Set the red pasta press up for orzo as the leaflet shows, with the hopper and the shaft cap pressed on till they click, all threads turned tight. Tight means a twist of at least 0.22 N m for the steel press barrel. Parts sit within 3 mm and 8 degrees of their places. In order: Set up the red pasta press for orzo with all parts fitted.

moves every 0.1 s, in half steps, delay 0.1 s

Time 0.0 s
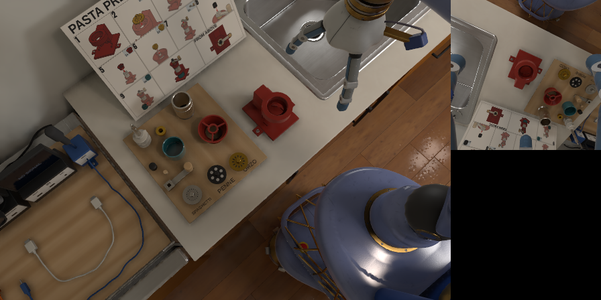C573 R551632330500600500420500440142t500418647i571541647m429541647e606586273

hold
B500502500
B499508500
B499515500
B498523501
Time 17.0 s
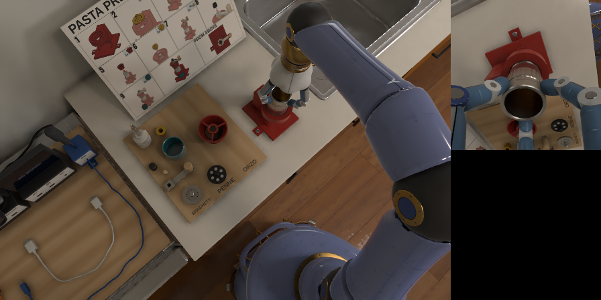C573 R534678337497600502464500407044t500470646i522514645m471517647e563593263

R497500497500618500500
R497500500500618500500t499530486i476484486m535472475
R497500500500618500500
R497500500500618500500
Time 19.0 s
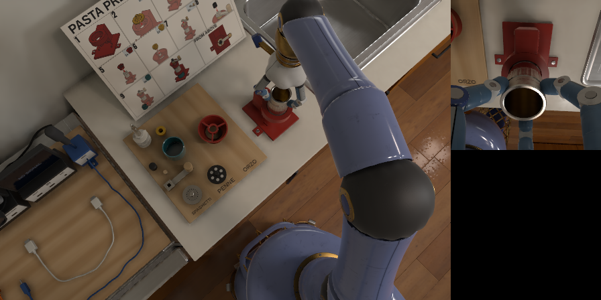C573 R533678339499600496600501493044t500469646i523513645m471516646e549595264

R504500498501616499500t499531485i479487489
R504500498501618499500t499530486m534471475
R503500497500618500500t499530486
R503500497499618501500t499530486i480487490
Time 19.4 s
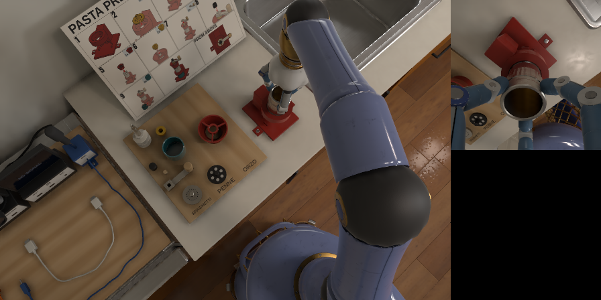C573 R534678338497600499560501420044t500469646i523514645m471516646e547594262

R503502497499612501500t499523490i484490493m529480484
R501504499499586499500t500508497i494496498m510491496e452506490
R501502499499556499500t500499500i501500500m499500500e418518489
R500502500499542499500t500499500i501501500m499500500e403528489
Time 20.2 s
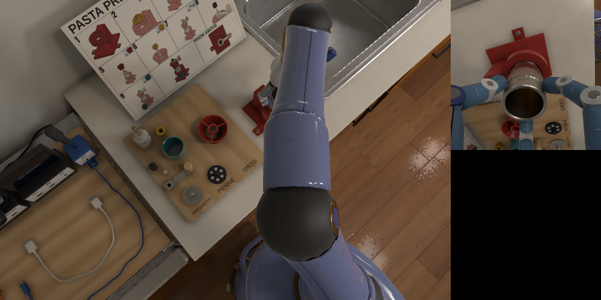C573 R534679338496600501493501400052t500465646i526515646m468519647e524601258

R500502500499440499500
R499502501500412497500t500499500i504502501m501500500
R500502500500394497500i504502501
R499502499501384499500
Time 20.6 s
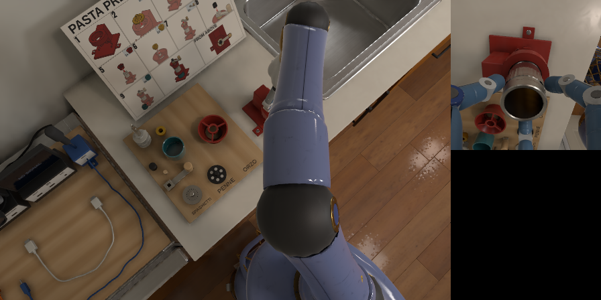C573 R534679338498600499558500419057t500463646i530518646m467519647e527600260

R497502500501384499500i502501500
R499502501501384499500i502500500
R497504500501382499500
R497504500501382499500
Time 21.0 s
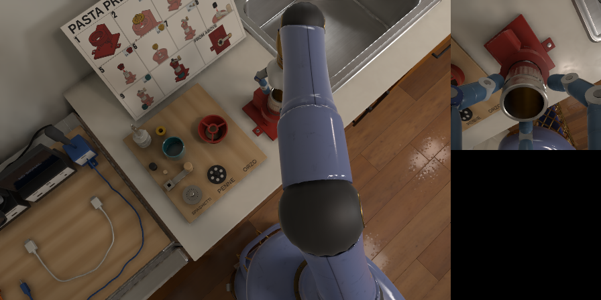C573 R533680338500600499600500491058t500463646i532518646m468519647e533597260

R499502499501382501500
R500500500500384500500
R500500500500384500500
R499500501500382500500
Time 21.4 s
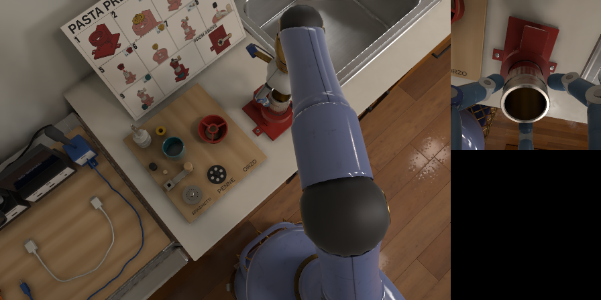C573 R533680338500600500579500562058t500463646i532518646m468519647e538596260

R500500500500384500500
R500500500500384500500
R500498500499382501500
R501500501499382499500
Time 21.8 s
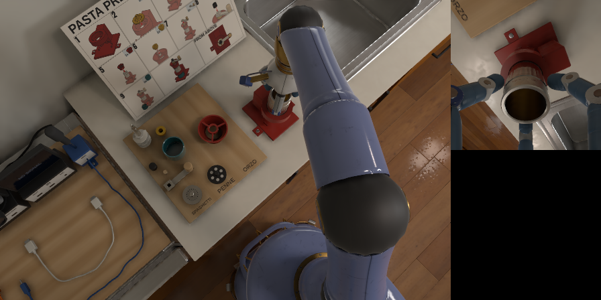C573 R533680338500600500494500600058t500463646i532518646m468519647e543595260

R500500500499384499500
R500500500500384500500
R500498500500384500500
R500500500500382500500
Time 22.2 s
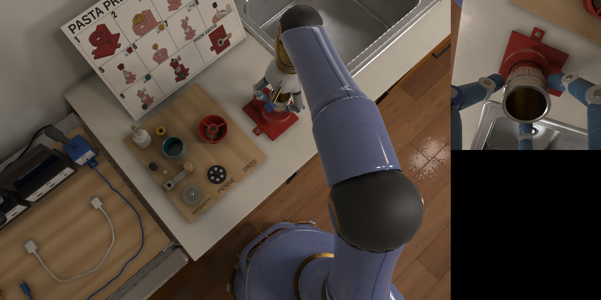C573 R533680338500600500428500569058t500463646i532518646m468519647e546594261

R499500499500382500500
R500500500499382499500
R500500500499384499500
R500500500500382500500
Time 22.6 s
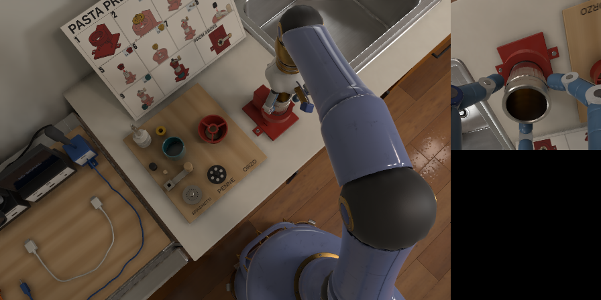C573 R533680338500600500401500490058t500463646i532518646m468519647e549594262

R500500500500382500500
R501500499500382500500
R500500500500384500500
R500498500500384500500e504500501
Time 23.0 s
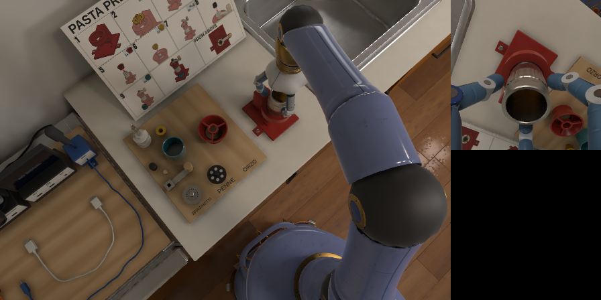C573 R533680338500600500443500418058t500463646i532518646m468519647e552594262

R500498500500386500500t500501500i499500500m502499500
R500500500500410500500t500504500i496498500m505497500
R500500500500440500500
R500502500500460500500t500504500i496498500m505497499e516500504
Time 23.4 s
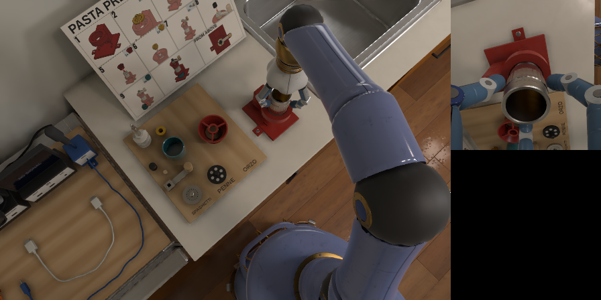C573 R533680338500600500506500400052t500466646i529517646m471517647e553594263

R500502500500464500500t500504500i496498500m500500499e544502514
R503500500500470500500t500504500i501500500e559504516
R503498500500484500500t500503499i496497499m505498499
R499498499t500514495i482489492m522489492
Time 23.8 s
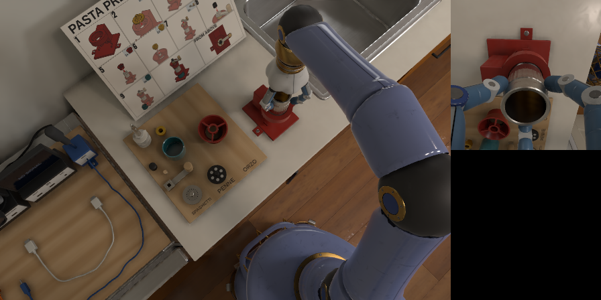C573 R533680338500600500526500403049t500468647i528516646m470516646e561594265

Rt500524489i469482483m535481482
Rt500529486i465480478m538480477
R500498500501512501500i465482479
R500496500500542500500
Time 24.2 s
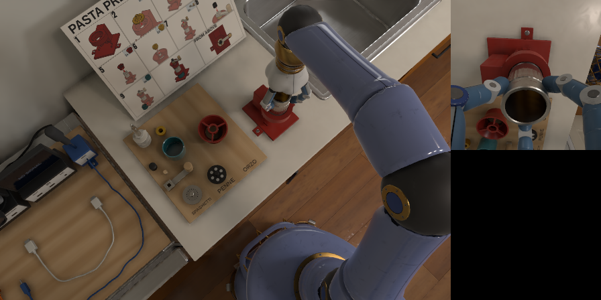C573 R533680338500600500523500403044t500470646i527514646m473515646e561594265

R500496500500576500500
R501496501500600500500
R501496499500612500500
R500496500500616500500
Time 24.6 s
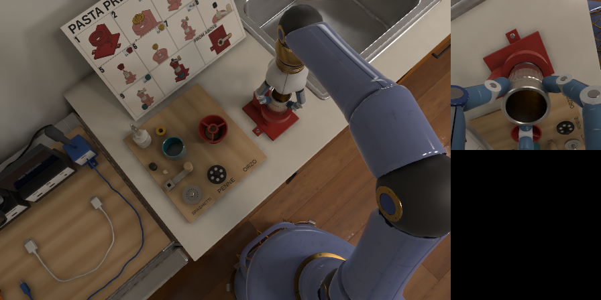C573 R533680338500600499458499409044t500471645i527514646m473515646e559594265

R501496501501618499500
R503496500501618499500
R503496500500618500500
R503496500500618500500t500526487i464483478m536479477
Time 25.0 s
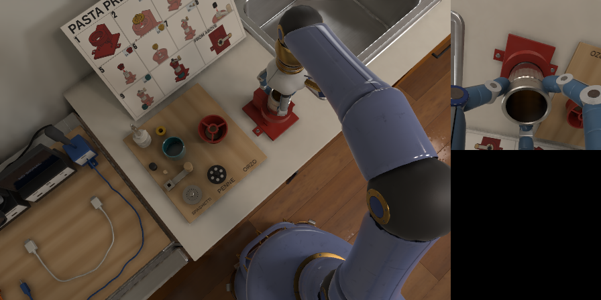C573 R533680338500600500401500484044t500471645i527514646m473516646e556594264

R501496501500616500500
R500496500501618499500
R501496501501618499500
R501496501500618500500
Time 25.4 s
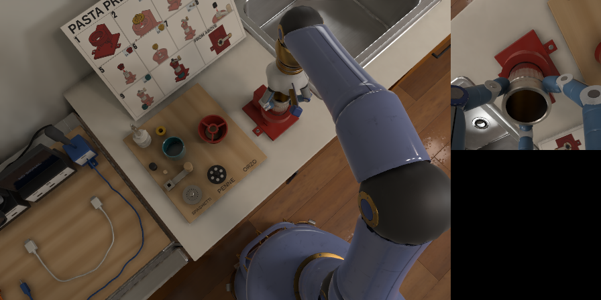C573 R533681338500600500423500564044t500471645i527514646m473515646e554594263

R503496500500616500500
R503496500500616500500i463484478
R503496500500618500500
R503496500500618500500
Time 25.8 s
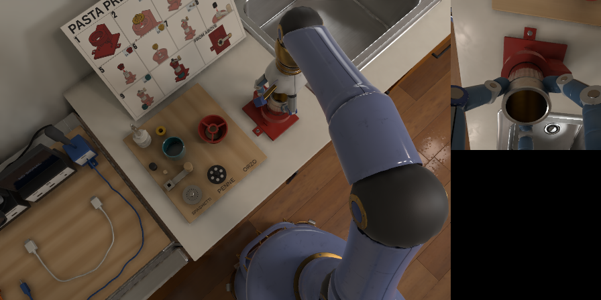C573 R533681337499600500499500600044t500471645i526515646m473515646e551594262

R503496500499618499500
R503496500499618499500
R503496500500618500500
R503496500500618500500
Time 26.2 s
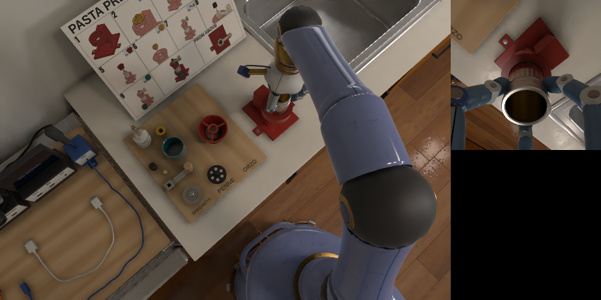C573 R533681338500600500575500566044t500471645i526515646m473515646e548594262

R503496500500618500500
R503496500500616500500e494500497
R504496498500618500500
R503496500500618500500
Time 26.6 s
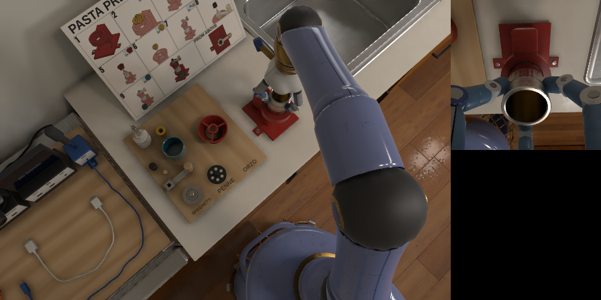C573 R533681338500600500600500497044t500470645i526515646m473515646e546594261

R501496499500618500500
R501496499500618500500
R501496499500616500500
R501496499500616500500i464485478m538481477
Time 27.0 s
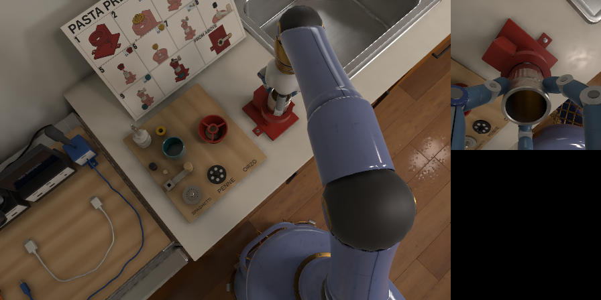C573 R533681338500600500563500422044t500471645i526515646m473515646e543595261

R501496499500606500500t500517494i477490490m525488489e473506494
R501498499500580500500t500503499i496498499m505498499e439516489
R501496499500556500500t500499500i501500500m499500500e406530489
R501496499501546499500t500499500i501501500m499500500e394544491
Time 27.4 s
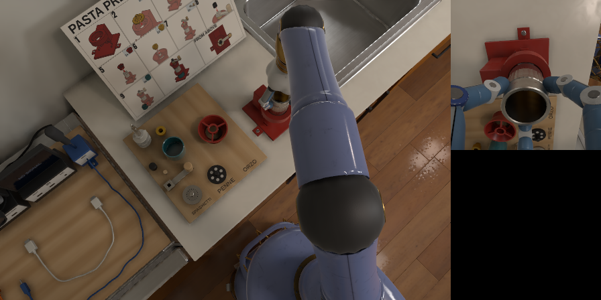C573 R533681338499600499506499400048t500469646i527515646m471515647e531598260

R500496500501532499500t500499500i501501500m499501500e418540494
R500496500501510499500t500498500i501502500m499501500e455526499
R501498501500478500500i501502500m498501500e483510501
R501500501500444500500t500498499
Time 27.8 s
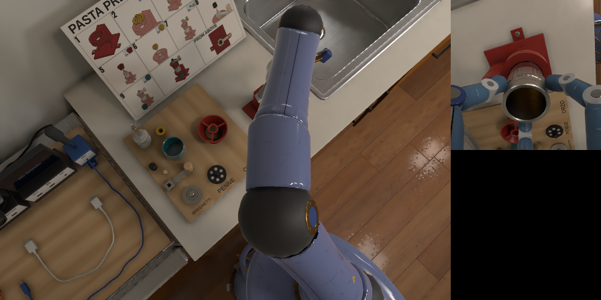C573 R533680338500600500504500400052t500466646i529517646m469517647e519604259

R501500499500414500500i501501500
R503500500500396500500t500498500i502501500m499501500
R503500500500386500500t500498501
R500498500500384500500m499501500
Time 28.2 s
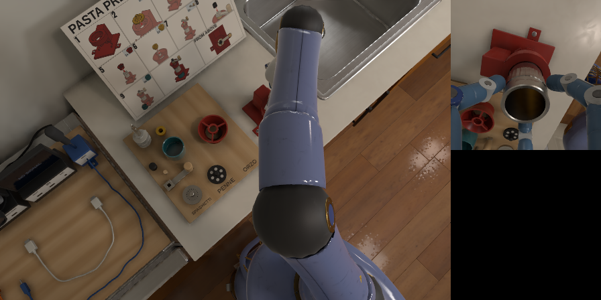C573 R533681338499600500564500423056t500464646i531518646m468517647e526600259

R500498500500382500500
R500498500500382500500m500501500
R500500500500382500500
R501500499500384500500
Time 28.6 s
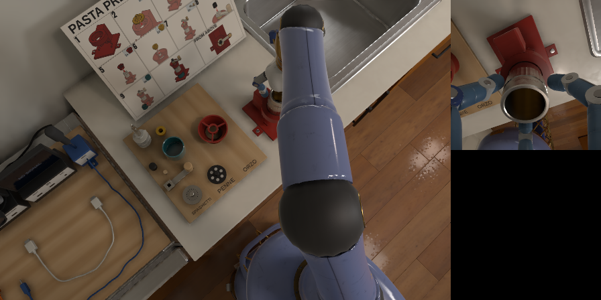C573 R533680338500600500600500500057t500463646i531518646m468518647e533597260

R501500499499384499500
R500500500499384499500
R499500501500382500500
R500498500499382501500
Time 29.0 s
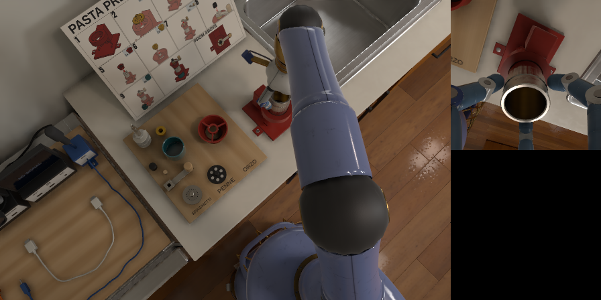C573 R533680338501600500557500582057t500463646i531518646m468518647e538596260

R501498499499382501500
R500500500500384500500
R500500500500384500500
R500500500500384500500
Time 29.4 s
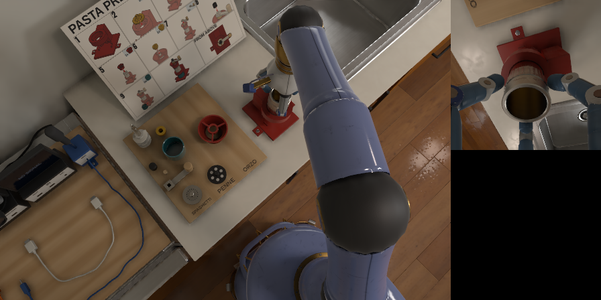C573 R533680338500600500475500597057t500463646i531518646m468518647e543595261

R500500500500382500500
R500500500499382499500
R500500500499382499500
R500500500500384500500
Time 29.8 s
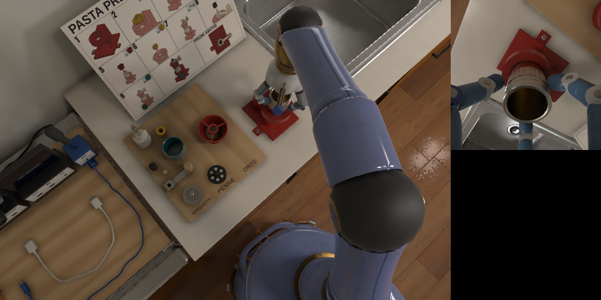C573 R533681338501600500415501553057t500463646i531518646m468518647e546594261

R500498500500384500500
R500498500500382500500
R500500500500382500500
R501500499500382500500e507500501
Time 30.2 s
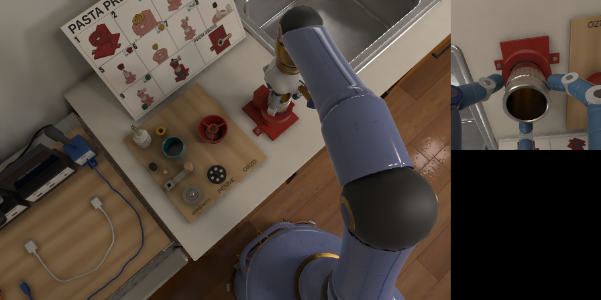C573 R533680338500600501408500461057t500463646i531518646m468518647e550594262

R500500500500382500500
R497500500500382500500
R500500500500384500500
R503500500500384500500m501499500
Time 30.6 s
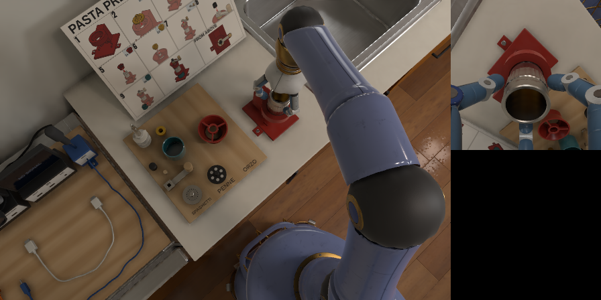C573 R533680338499600500460500408057t500463646i531518646m468518647e552594262

R500500500500406500500t500504500i496498500m504497500
R500500500500438500500
R500500500500458500500t500504500i496498500m505497500e517500505
R501502499500464500500t500504500i496498500m501500499e546502513
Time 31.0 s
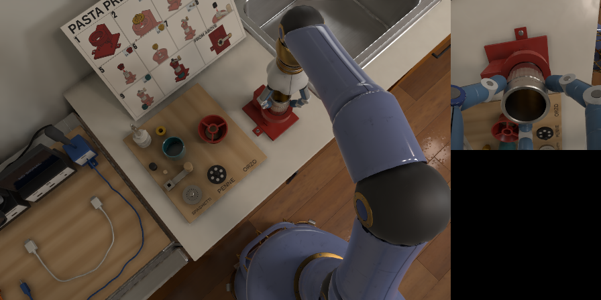C573 R533681338499600500512500401050t500467646i528517646m471516647e554594263

R503500500500470500500t500499500i496497500e561506516
R501498501500484500500t500507498i491494497m511495496
Rt500519493i479487490m527486488
R497498500t500529487i469481481m538479478
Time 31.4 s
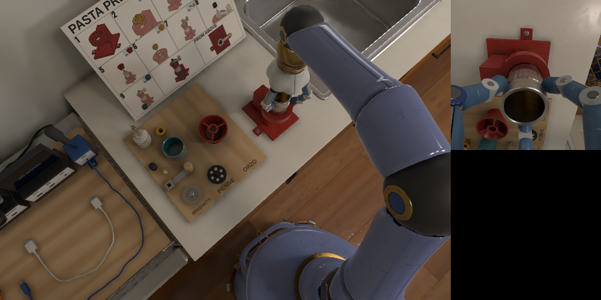C573 R533681338500600500526500403046t500469646i525515646m473516646e562595265

Rt500529486i467481479m537478477
R500498500501510501500
R500496500501538501500t500528487
R500496500500570500500m535476477
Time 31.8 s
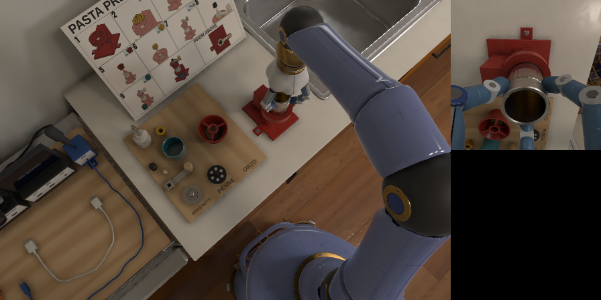C573 R533681338499600500514500401044t500470645i526514646m474517646e561594265

R500496500500596500500i466483479
R500496500500610500500
R500496500500616500500
R500496500500616500500m534475477
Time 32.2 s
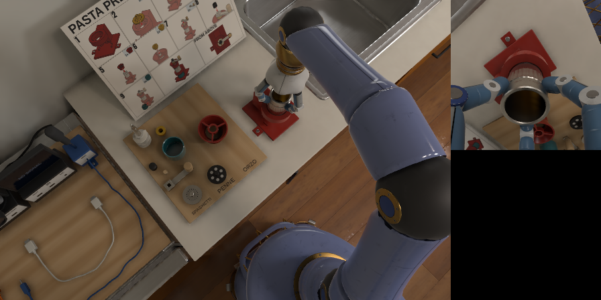C573 R533681338500600500442500419044t500470645i525514646m474517646e559594264

R500496500500616500500
R500496500500614500500
R501496501501616499500
R501496501501616499500
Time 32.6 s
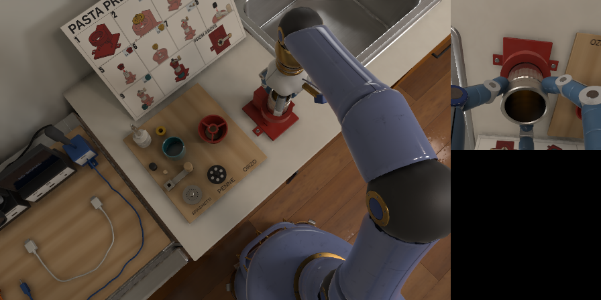C573 R533681337500600500401500489044t500470645i525514646m473516646e556594263

R501496501500616500500
R501496501500616500500i466484479m533474478
R501496501500616500500
R503496503500616500500
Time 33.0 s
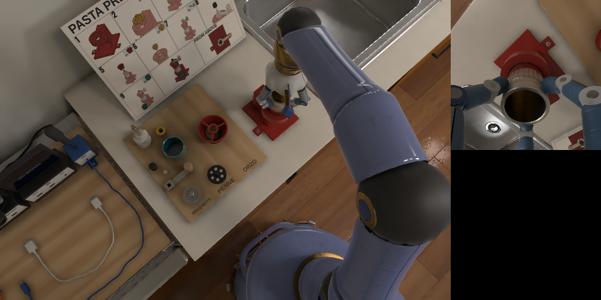C573 R532681337500600500426500568044t500469646i525515646m473516646e553594263

R504496501501616499500
R504496501501614499500
R504496501500616500500
R504496501500616500500
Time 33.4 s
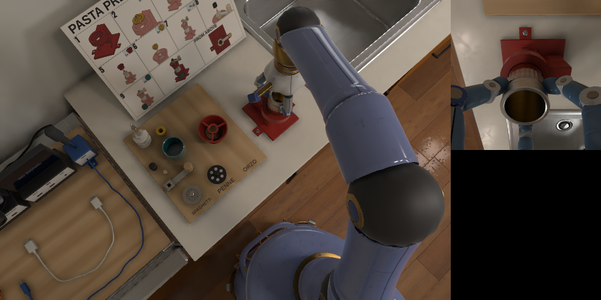C573 R532681338501600500502500600045t500469646i525515646m473515646e550594263

R504496498500616500500e496500499
R504496498500614500500
R504496498500616500500
R504496498500616500500
